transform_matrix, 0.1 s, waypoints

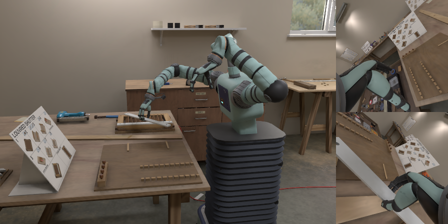R 569 -89 929, 0 0 -100, 73 68 0, 29, tips 12 18 105, 20 59 106, 5 59 105. L 342 375 1200, 0 0 -100, -94 -34 1, 81, tips 13 10 103, 18 -89 104, 3 -90 105. Base. Camera 630 1552 1441, -11 -95 -28, -99 12 0
right matrix: -0.680 0.733 0.000 0.569 0.733 0.680 0.002 -0.089 0.002 0.002 -1.000 0.929; gripper: 0.029; thumb: 0.012 0.018 0.105; index: 0.020 0.059 0.106; middle: 0.005 0.059 0.105
left matrix: 0.339 -0.941 -0.005 0.342 -0.941 -0.338 -0.005 0.375 0.003 0.006 -1.000 1.200; gripper: 0.081; thumb: 0.013 0.010 0.103; index: 0.018 -0.089 0.104; middle: 0.003 -0.090 0.105
base: 0.000 0.000 0.000

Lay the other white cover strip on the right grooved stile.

right matrix: -0.327 0.945 -0.001 0.570 0.945 0.327 -0.003 -0.151 -0.002 -0.002 -1.000 0.930; gripper: 0.015; thumb: 0.014 0.032 0.101; index: 0.019 0.050 0.104; middle: 0.005 0.053 0.103
left matrix: 0.339 -0.941 -0.005 0.343 -0.941 -0.339 -0.003 0.375 0.001 0.005 -1.000 1.200
